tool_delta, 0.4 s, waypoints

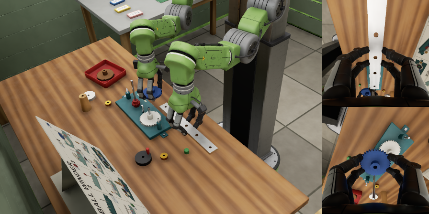R -116 819 1003, 1 100 0, -35 1 -94, 52, tips 19 -34 146, 18 34 146, -18 34 146, -18 -35 146. L 3 766 758, 0 100 0, -83 0 -56, 23, tips 18 20 146, 18 -20 146, -18 -20 146, -18 20 146. Base. Camera 1780, -7 67 74, 100 10 0

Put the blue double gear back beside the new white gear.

R461523512500500560485t500516496i500476494m500477494r500524494 L500500499500500500485t500475488i499535481m499536480r499463479 B500500500
